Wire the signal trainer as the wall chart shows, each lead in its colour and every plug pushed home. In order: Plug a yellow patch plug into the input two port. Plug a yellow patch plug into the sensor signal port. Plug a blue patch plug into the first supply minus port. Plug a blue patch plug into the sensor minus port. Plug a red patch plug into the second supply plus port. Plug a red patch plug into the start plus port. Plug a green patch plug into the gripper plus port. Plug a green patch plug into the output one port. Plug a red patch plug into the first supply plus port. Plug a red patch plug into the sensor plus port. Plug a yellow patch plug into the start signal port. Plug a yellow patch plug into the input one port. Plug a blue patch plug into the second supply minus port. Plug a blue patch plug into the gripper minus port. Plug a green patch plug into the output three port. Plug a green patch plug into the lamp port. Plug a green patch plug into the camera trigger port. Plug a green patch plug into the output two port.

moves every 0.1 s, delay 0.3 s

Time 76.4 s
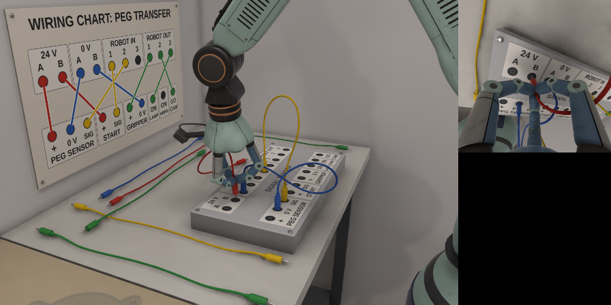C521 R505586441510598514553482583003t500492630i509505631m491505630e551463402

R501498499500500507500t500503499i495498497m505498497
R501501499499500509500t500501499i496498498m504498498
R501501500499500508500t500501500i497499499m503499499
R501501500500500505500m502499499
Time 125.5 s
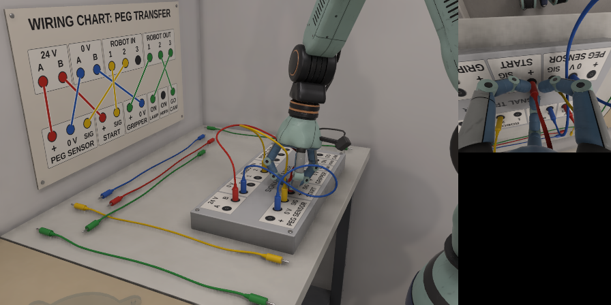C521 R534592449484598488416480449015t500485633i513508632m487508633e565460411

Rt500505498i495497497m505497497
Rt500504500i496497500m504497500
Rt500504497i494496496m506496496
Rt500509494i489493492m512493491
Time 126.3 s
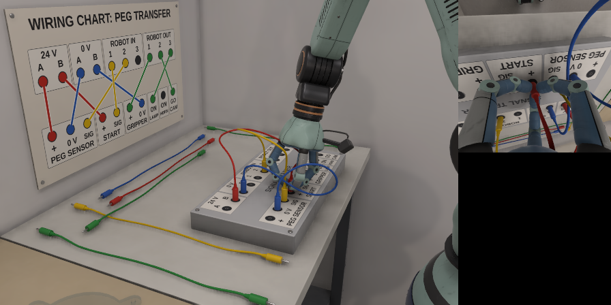C521 R534592449481597488417478449008t500487633i510506632m490506633e566460412

R500505500t500509494i489494492m511493492
R500506500i490494493
R500508500499500500500t500509495i489493493
R500510499t500510495i488493492m512492491
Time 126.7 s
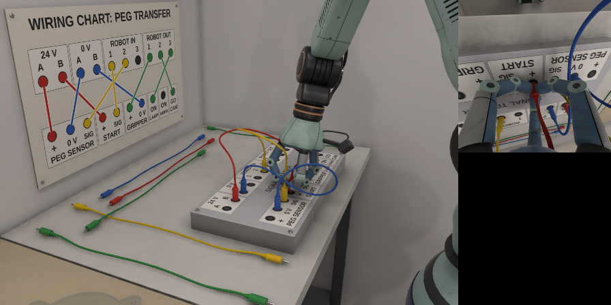C521 R534593449481598488417478449007t500487632i509506632m490506632e566460412

R499510499t500510494i487492491m513491490
R500509499i487492490
Rt500511494m514490490
Rt500511494i486491490m515490489
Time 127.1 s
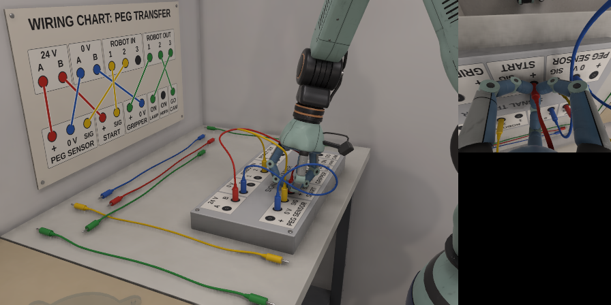C521 R534594449481598488417478449007t500488632i509506631m490507632e565460413

Rt500512493i484490488m516489487
R499508499t500513492i484489487m517488486
R499507499
R499504499
R499501499m517488487
R499499499t500507495i489493492m511492491
R500497499t500498499i501499498m500498497
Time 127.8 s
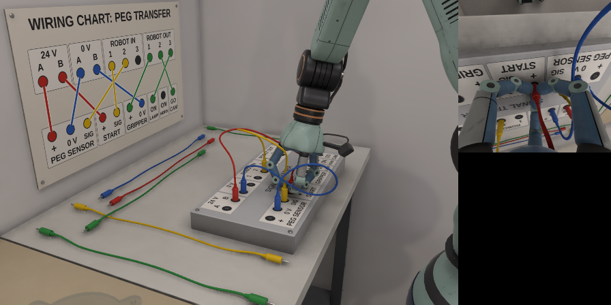C521 R534594449481598488417478449007t500488631i509507631m490508631e565461413

R500489500t500491501i509505501m492504500
R500476500t500494501i507504502m494503501
R500460500t500483502i517510501m483509501
R500449500t500495500i506504501m494503501
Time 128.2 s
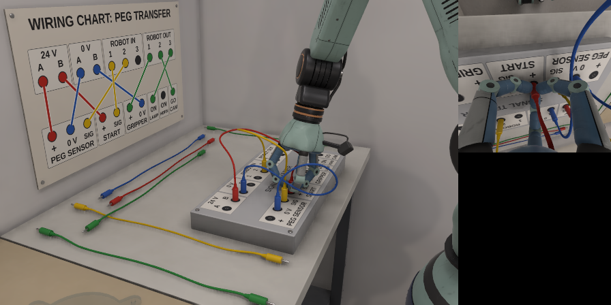C521 R534593449482598488417478450008t500487632i510506631m490506632e565460413

R500440500t500489501i513507504m487507504
R498436500499501500500t500489508i518510514m482510514
R489435500497508500500t500481513
R476441500494516500500t500490507i505503504m495503504
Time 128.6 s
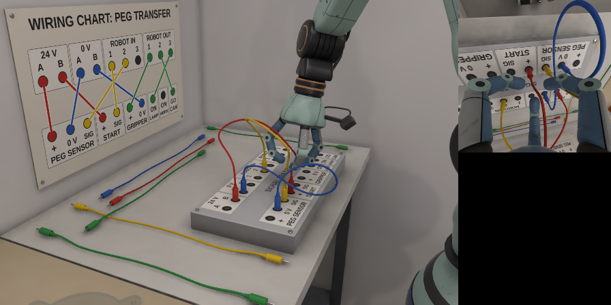C521 R534574449481597488417478450036t500474633i523513633m477513633e575453398

R457461499490525499500t500495503i499499500m501500500
R442483498486532498500t500504498i493496493m507497493
R434500498484535497500t500509493i491495489m509495489
R432511498484536497500t500515488i490495490m510494490
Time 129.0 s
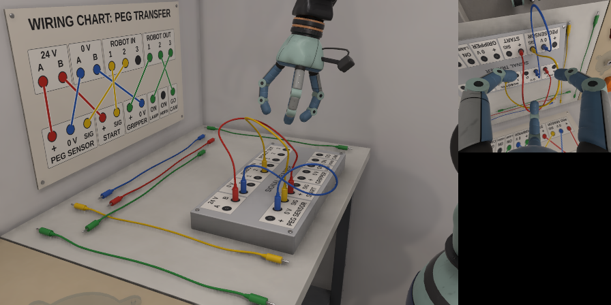C521 R526548449479597487409476466069t500458644i537521644m463521644e578451391

R433515498484535496500t500510491i490495494m509494494
R433516497484535495500t500505495i491495498m509495498
R432516497483535493500i495497499m505497499
R432516497483534492500t500502500i495497500m505498500
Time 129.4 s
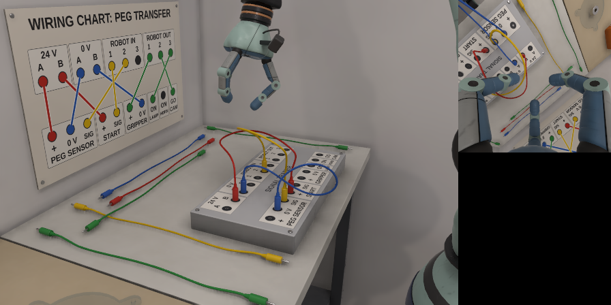C521 R498548447476594477404481522045t500470635i527516634m473515634e565457404

R432517497482533491500t500505500i496497500m504498500
R433519497482533490500t500507500
R436526495483533488500
R442535491483532487500t500501500i499500500
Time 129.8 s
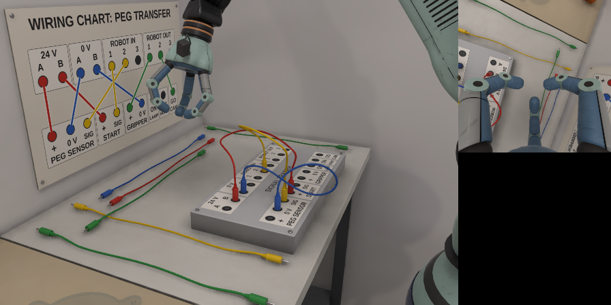C521 R473553446474592469423500564033t500473633i520512633m480512633e551467412

R453546486483531485500t500502498i495497497m505497497
R463555483483531484500t500502500i499500500m500499500
R476559482484529483500t500503498i496498498m504497498
R486560481485527483500t500501500i502501501m498501501
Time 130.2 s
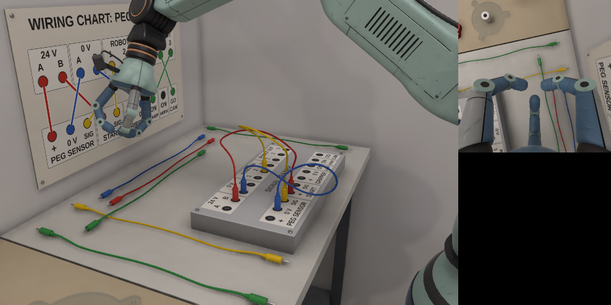C521 R446563443475588459464531588024t500479633i517509633m483510633e531488422

R492551484489522486500i502501501
R494538488492515490500t500499501
R496527491496508495500m499501501
R498518494
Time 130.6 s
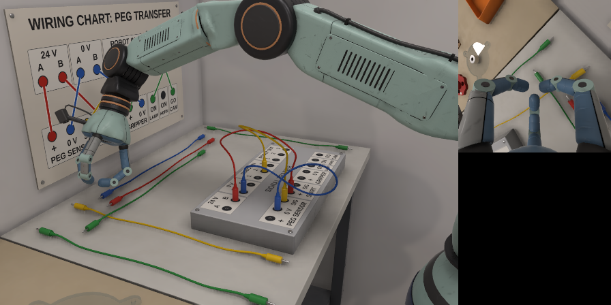C521 R434590434478583448520556581019t500481632i515508632m485508631e518513425

R499509497
R500505499
R500502500
hold
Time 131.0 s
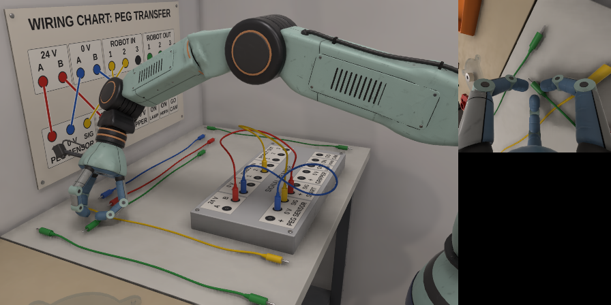C521 R433601431478582446532558575022t500481632i516509632m483510633e516518424

hold
hold
hold
R503500500
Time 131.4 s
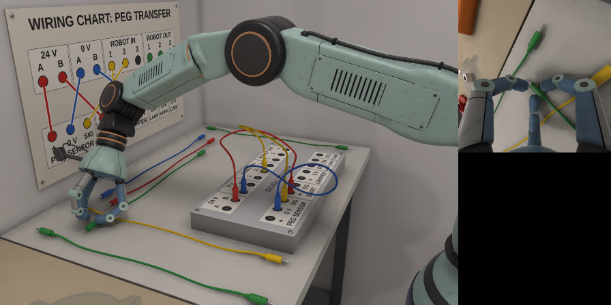C521 R432601431478582447532558575022t500481632i516509632m484509632e516518424

R507501501m500501501
R505504501500501500500
R501507500
R500508500
R500506500
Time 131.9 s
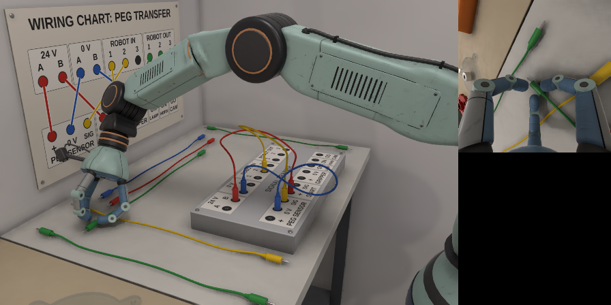C521 R434601431478582447532558575022t500481632i516509632m484509633e517517425

R500505500m500501500
Rt500505500i496499500m504499500
hold
Rt500505500i495499500
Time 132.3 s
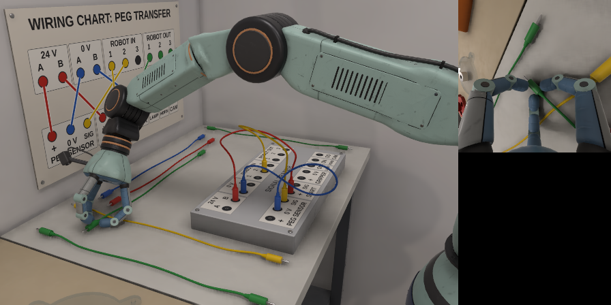C521 R435604431478582447532557575021t500481632i517508632m484507632e517517425

Rt500504500i495499500m505500500
Rt500499500m504500501
Rt500501499i498500499m502501499
Rt500502498i496499497m504500497
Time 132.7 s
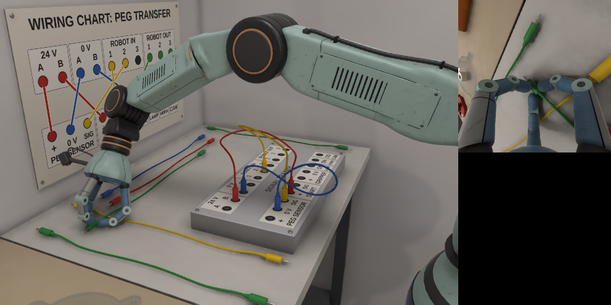C521 R435604431478582447532557575013t500485632i514506632m486505632e517517425

R499499499t500503498
R500494499i495499497m505500497
R501486502t500503499m506499497
R502480506i494498496m507498496
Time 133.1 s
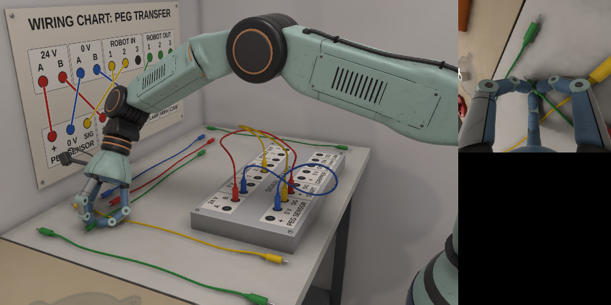C521 R434604431478582447532557575011t500486631i512505632m488505632e517517425

R503478507t500502499i493498495m507498495
R502478506t500502499i492497495m508497495
R501487503i491497494m509497494
R501496501t500502499i490497493m510497493
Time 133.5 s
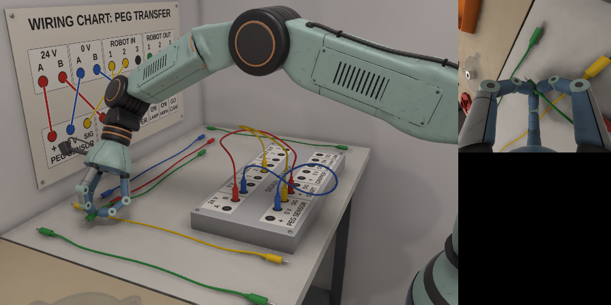C521 R435597433478582447532558575009t500489630i512505632m488505632e518515425

Rt500502499m511497493
hold
R500498500500499500500
R500489500500498502500t500501500m510497493
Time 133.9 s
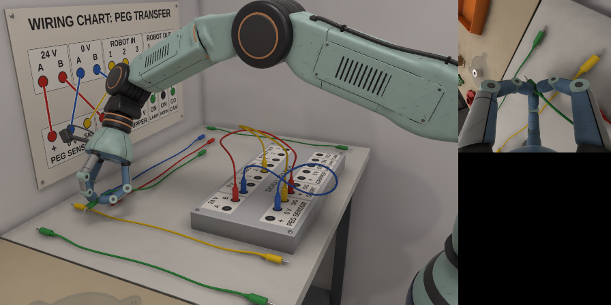C521 R436593434478582447532558575008t500490629i512505632m488505632e519512425

R500478500501496504500m510498493
R500463500503492507500t500500501
R501451500504488511500i490498494
R503443500504485514500
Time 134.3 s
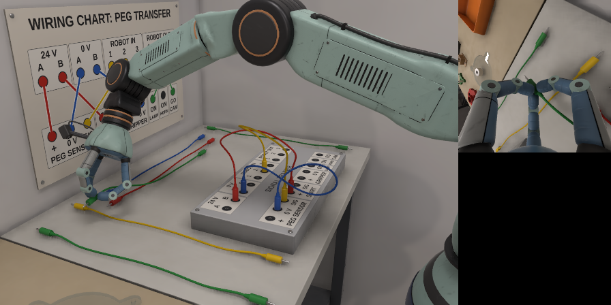C521 R436589434477581446529558576008t500490629i512505632m488504632e519511425

R508440502505483515500
R519444506505483515500t500499501m510499494
R532451510505484515500
R545465515506485516500
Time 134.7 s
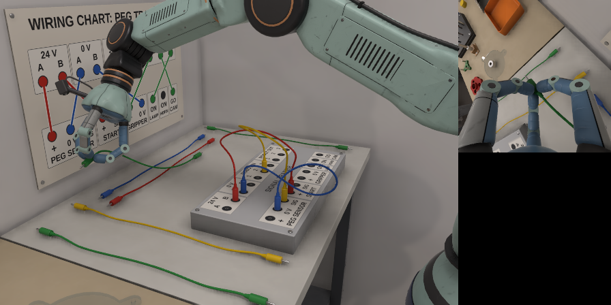C521 R436567434473580447504556583008t500490629i512505632m488505632e524499423

R554479518507485515500
R559489519508485515500i490499494
R560494519509485515500
R561496520509485515500
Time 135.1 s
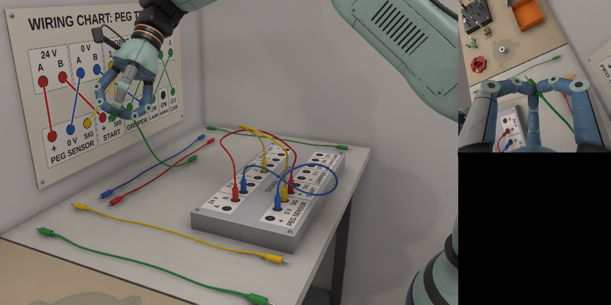C521 R452548439466578447471545584008t500490630i512505632m488505632e537482421

R560497520509485514500
R560498520510485514500
R561497520511486514500
R561497519512487514500m511500493
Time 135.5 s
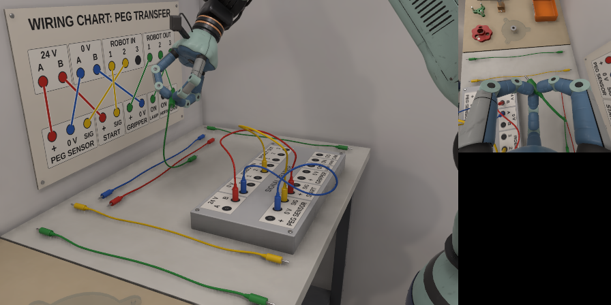C521 R478545448459575448444524579008t500490630i512505632m488505632e553468418

R561497519512487513500i490498493
R561497520513486513500
R561497520514486513500i490499494
R561497519514487512500
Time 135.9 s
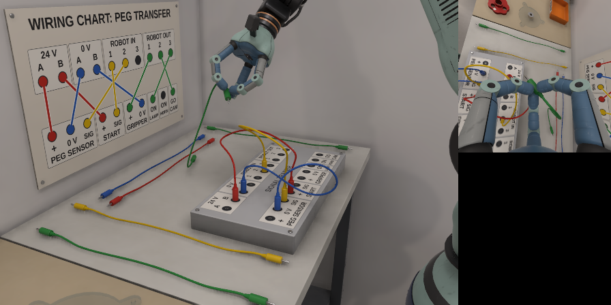C521 R504544456452573452426496568008t500490630i512505632m488505632e566461416

R561497519514488512500
R561497519515488512500t500499501
R562498520515488511500
R562501520516488511500
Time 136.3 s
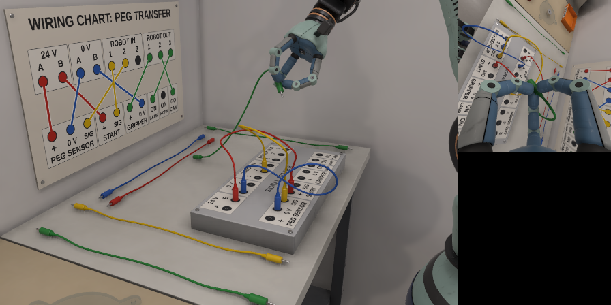C521 R531542465445572457419467548009t500489630i512506632m488505632e575458415

R557507518517488510500
R538527511517488510500
R514546504517489509500i490498493
R491554497518489508500
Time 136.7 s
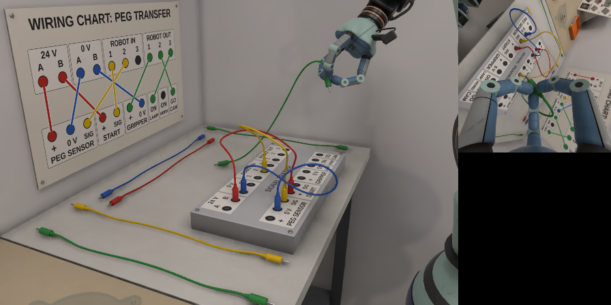C521 R560542475438570465422441519009t500489631i512506632m488505632e586459420

R474553491518489508500
R468552488516491506500
R469548489512494504500i490499494
R473541491507497502500
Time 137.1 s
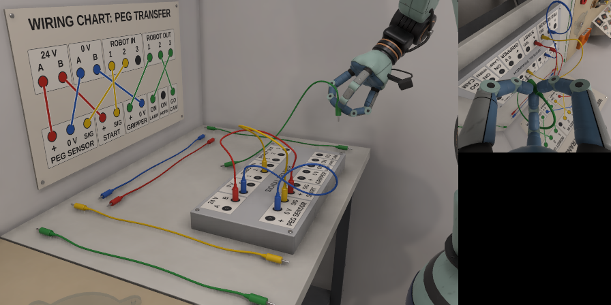C521 R559560474434569471430429493009t500489631i512506632m488505632e588461426

R479532493
R485522495
R490515497
R495508498
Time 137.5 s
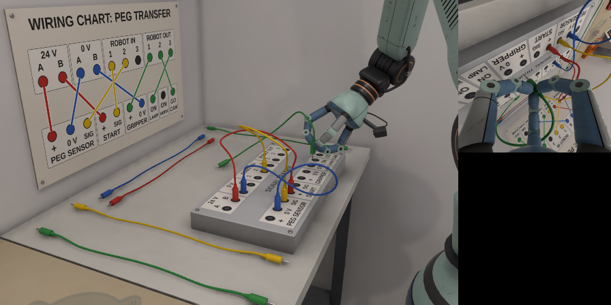C521 R547579470432569475435427476009t500489631i512506632m488505632e583466433

R498503499
R499501500
hold
hold
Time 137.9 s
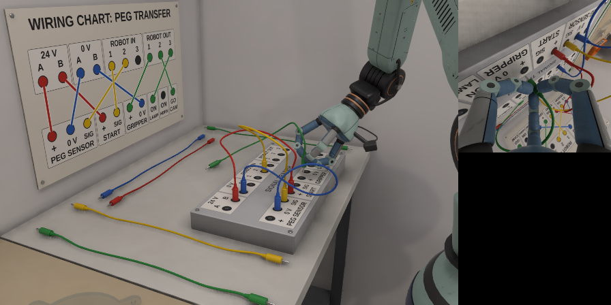C521 R543585469432569476435428477009t500489631i512506632m488505632e580469437

hold
hold
hold
hold
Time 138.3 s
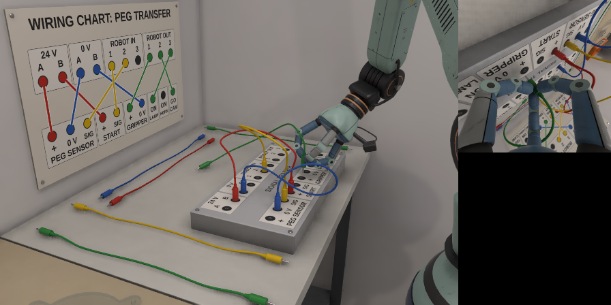C521 R543585469432569476435428477009t500489631i512506632m488505632e580470437

hold
hold
hold
hold
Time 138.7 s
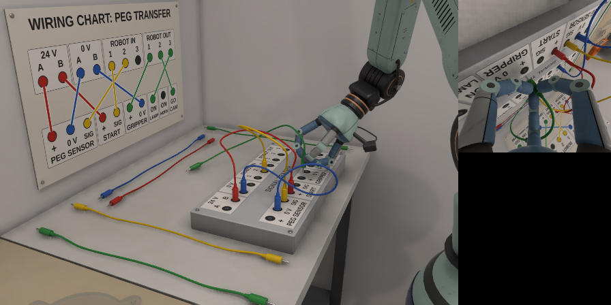C521 R543585469432569476435428477009t500489631i512506632m488505632e580469437

hold
hold
hold
hold
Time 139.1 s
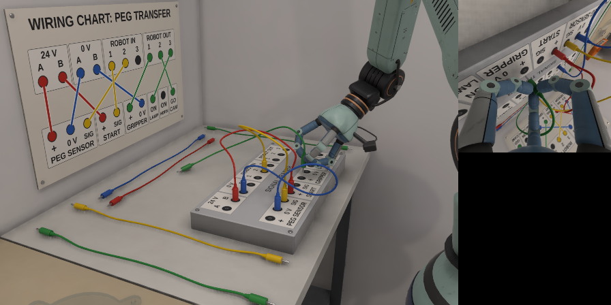C521 R543585469432569476435428477009t500489631i512506632m488505632e580469437

hold
hold
hold
R498503497502500501500
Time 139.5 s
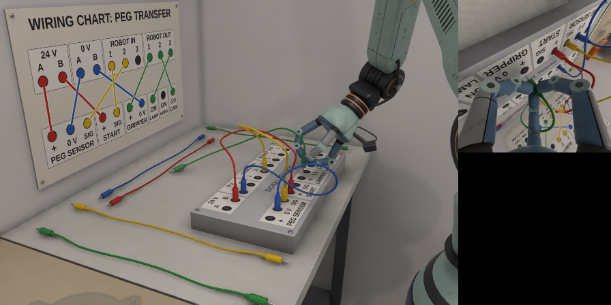C521 R543585469432569476435428477009t500489631i512506632m488505632e580469437

R497506494504500501500
R498506495
R500505498
R500505500m511500493
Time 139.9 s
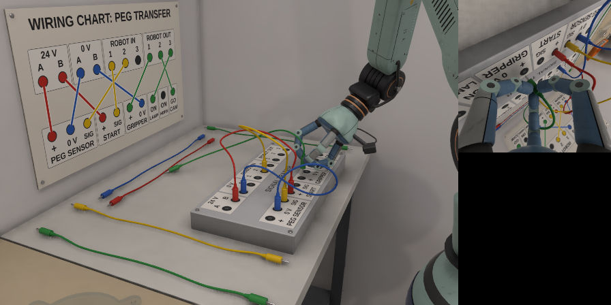C521 R542586468431569477436428475009t500489631i512506632m488505632e580469437

R500504501501500499500
R500503500502500497500
R500502500502500496500t500503498i492497495m508497495
R500503500501500495500i492496495
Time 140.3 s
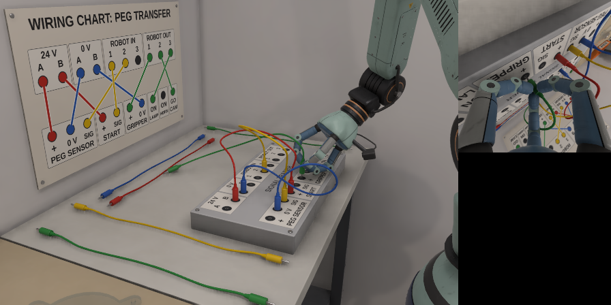C521 R542589467431570479435428474009t500489631i512506632m488505632e579470437

R500500500500500500500t500502498
hold
hold
Rt500501500i492498495
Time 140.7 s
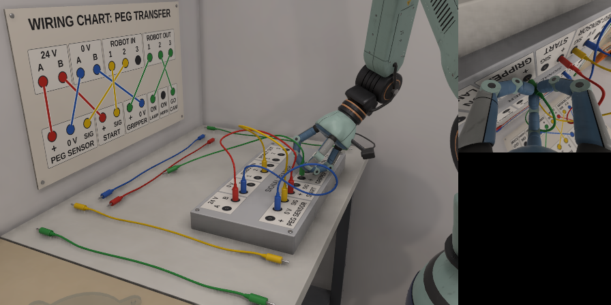C521 R542589467435573480432432472008t500490630i512506632m488505632e578469436

Rm508499495
hold
hold
hold
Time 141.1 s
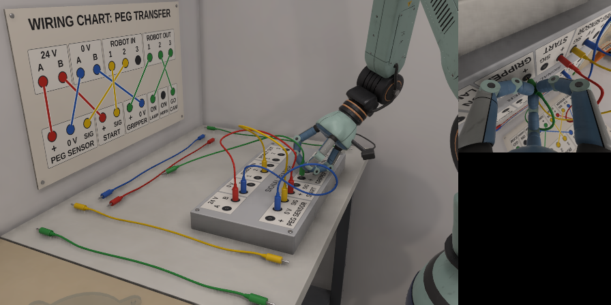C521 R542589467434572480433431472008t500490629i513505632m488504632e579469436

Ri491498495
R500501500500500499500
R500502500501500496500
R500503500501500495500
R500502500i491498494
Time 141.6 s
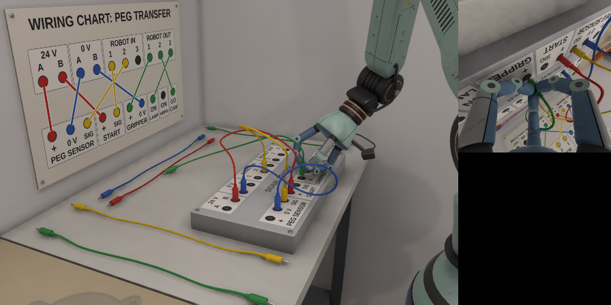C521 R542589467434572480433431472008t500490629i513505632m488504632e579469436

Rm509498494
hold
hold
Rm509499494
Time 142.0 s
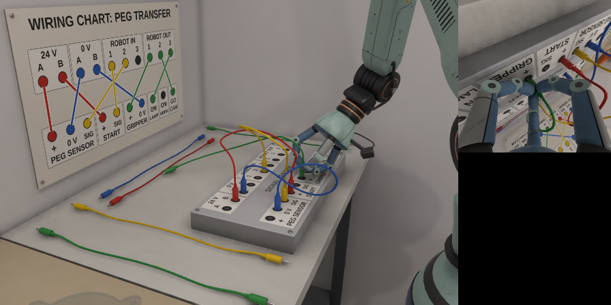C521 R542590467437575481430434472008t500491629i512506632m488505632e578469435

hold
Rt500499500
hold
Rt500499501
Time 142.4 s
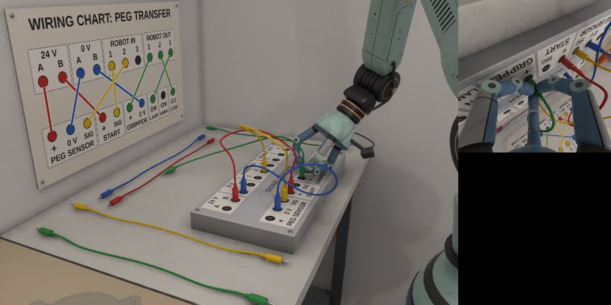C521 R542590467437575481430434472008t500491629i512506632m488505631e578469435

Rt500501499i492497495m508498495
hold
Rt500501499
R499501500501500495500t500500501i494498496m507499496
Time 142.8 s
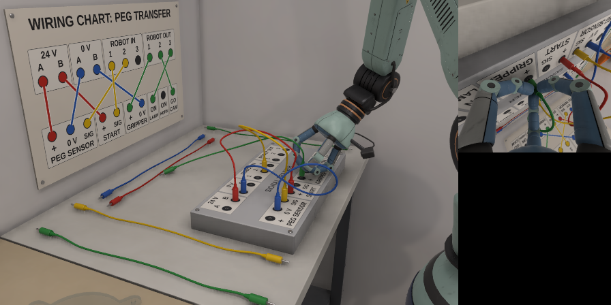C521 R542590467437575481430434472008t500490630i512506631m488505631e578469435

R498500499503500489500t500497503i497500499m503501499
R497499499504499485500t500495504i500502501m500503501
R497499499504499484500t500495503i501502501m499503501
R497499499504499484500i501502501m499503501
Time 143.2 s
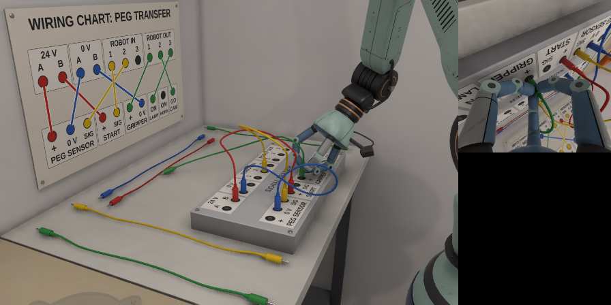C521 R542590467441579482427438471008t500491629i512506631m488505631e577468434

R497499499504499485500t500498500i501502501
R496499499504500485500m500502501
R496499499505500485500
R498499500504499489500m500499500
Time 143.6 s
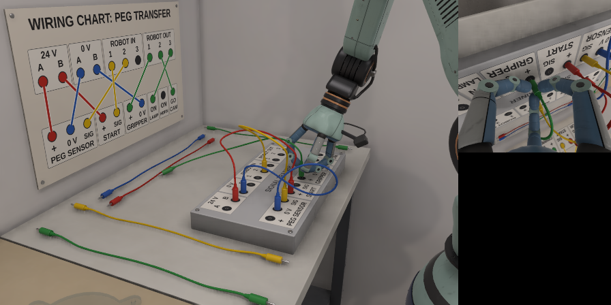C521 R542590467464592487414462466014t500485633i513507633m486508632e572463423

hold
R500500500500500499500
Rt500502501i498498500m502499500
R500500500t500502499i497498498m503498498
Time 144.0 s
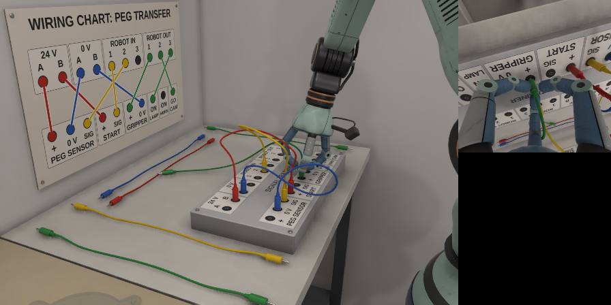C521 R541590467479597492410477463015t500485632i514508633m486508633e569462419

Rt500501500i499499500m501499500
Rt500504498i495497497m505497497
Rt500509494i488493491m512493491
Rt500515490i482490484m518490484
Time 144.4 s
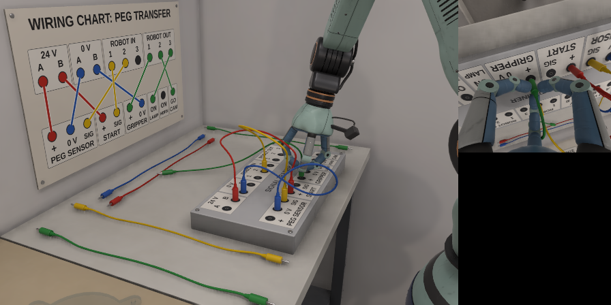C521 R541590467479597492410478464011t500486632i512507632m488507632e569462419

Rt500516489i481489484m519490484
R500501500i482490485m518490485
R500502500t500515490m517491486
R499504500t500514491i483491487m516491487
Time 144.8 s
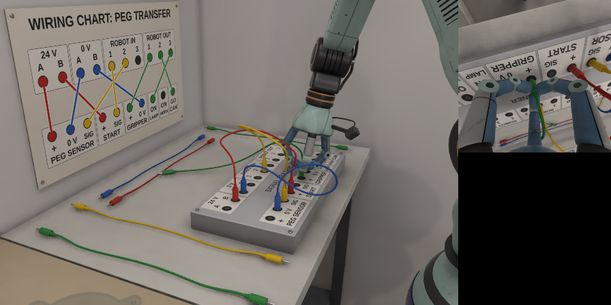C521 R542590467479597492409478464008t500487632i510505631m490505631e569462419

R499506500t500513491i484491488m515491488
R499507499m515492488
R499508499t500512492i485492489m514492489
R499509499
